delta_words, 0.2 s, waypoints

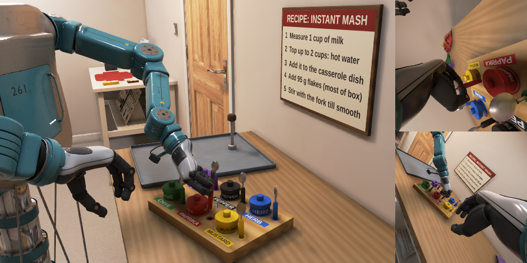R -157 298 568, 24 94 25, 65 -34 68, 28, tips 15 26 125, 24 68 125, 6 69 125. L 21 424 841, 73 69 1, -1 0 100, 1, tips 18 -35 106, 19 -57 107, 6 -44 64. Base. Camera 530, -1 31 95, 100 5 0

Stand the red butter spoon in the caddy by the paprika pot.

R right 0 close 1t500500500 L left 4 down 16 near 4 cw 3 tipright 2 close 1t500497499i500504498m500500500 B500500500
